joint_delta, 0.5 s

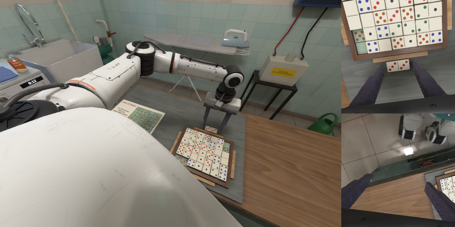R joints 117 52 -90 126 -63 97 -104, 322 -189 271, 0 0 -100, 0 100 0, 128. L joints 87 37 -98 83 89 -80 71, 527 211 59, 0 0 -100, -42 91 0, 68. Torso joints 363. Base. Head 49 46. Camera 123 60 533, 46 52 -72, 75 -66 0

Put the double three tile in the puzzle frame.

L471490495483483524496486 B500500500 E499500
